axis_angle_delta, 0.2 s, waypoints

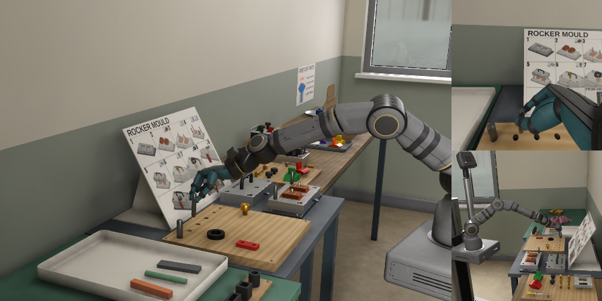R 626 359 87, 9 67 -73, 99 -14 0, 1, tips 13 28 104, 14 48 105, 5 37 55. Base. Camera -260 1368 557, 60 -76 -25, -78 -62 2

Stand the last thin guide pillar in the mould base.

position: -2.0 -10.6 3.5; rotation: 0.03 0.21 -0.98 12.1; gripper: 0.0; thumb: 0.1 1.1 -0.3; index: 0.2 -1.0 -0.4; middle: 0.0 0.0 -0.2
base: 0.0 0.0 0.0
